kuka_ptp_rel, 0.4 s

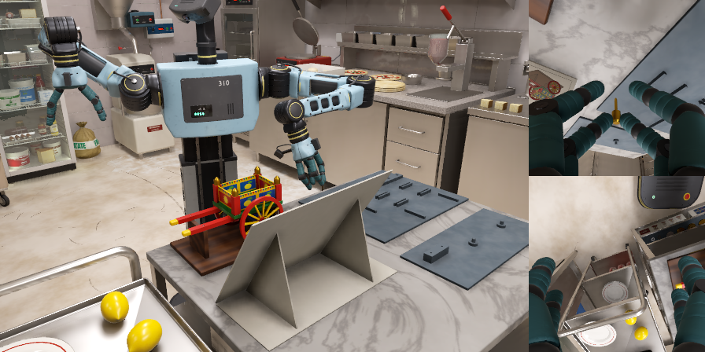R joints 44 132 -19 125 -48 97 104, 263 -395 365, 0 0 -100, 0 100 0, 112, tips 19 -66 131, 19 66 131, -19 66 131, -19 -66 131. L joints 83 60 -90 132 -114 101 -144, 398 244 144, 21 31 -93, -81 58 0, 22, tips 19 19 131, 19 -19 131, -19 -11 131, -19 11 131. Torso joints 716. Base. Camera 1523 -227 645, -90 25 -37, 28 96 -2

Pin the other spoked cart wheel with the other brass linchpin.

L: PTP_REL {A1 1.59, A2 -2.85, A3 2.22, A4 -0.94, A5 3.57, A6 1.24, A7 -0.19}
L: GRIP(22.2)
